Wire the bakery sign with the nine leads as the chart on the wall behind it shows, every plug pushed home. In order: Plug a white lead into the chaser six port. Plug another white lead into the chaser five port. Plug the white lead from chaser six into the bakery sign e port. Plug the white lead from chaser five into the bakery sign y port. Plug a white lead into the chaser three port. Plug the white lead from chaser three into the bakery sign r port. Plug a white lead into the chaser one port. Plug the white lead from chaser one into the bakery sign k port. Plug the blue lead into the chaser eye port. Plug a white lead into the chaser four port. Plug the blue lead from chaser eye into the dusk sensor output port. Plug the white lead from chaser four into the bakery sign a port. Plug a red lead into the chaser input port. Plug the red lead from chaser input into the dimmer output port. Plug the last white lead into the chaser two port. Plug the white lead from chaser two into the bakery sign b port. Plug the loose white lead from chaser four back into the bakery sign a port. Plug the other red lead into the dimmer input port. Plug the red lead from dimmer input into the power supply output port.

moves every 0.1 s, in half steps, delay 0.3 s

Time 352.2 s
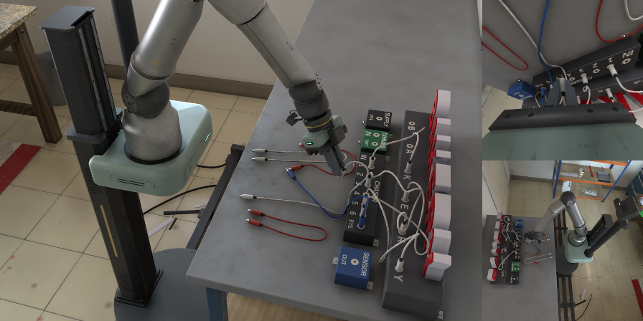C540 R556710485540586468563499577010e478587492

R540526488488506487500
R517530495
R505524496
R503514497
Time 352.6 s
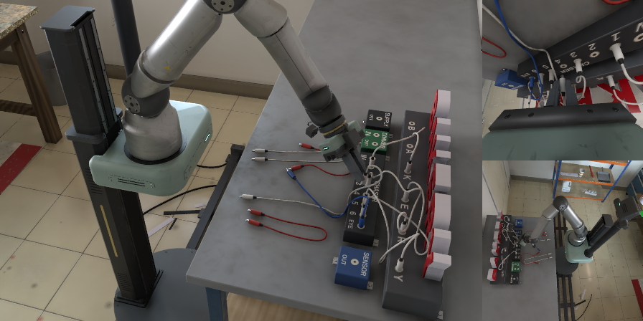C540 R569712482550573454569499573010e490594492

hold
hold
hold
R500506500
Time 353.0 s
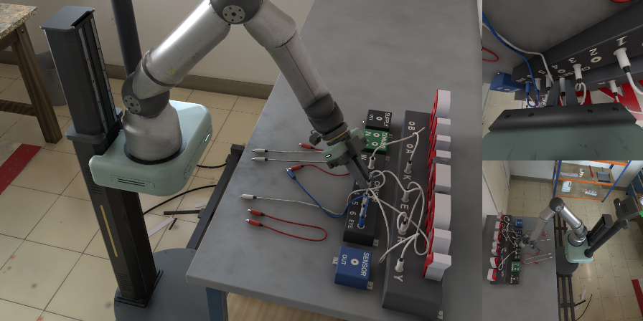C540 R571717482551572453569499573010e495599490

R500510500
R500514500
R498516501
R500518500
R500520500
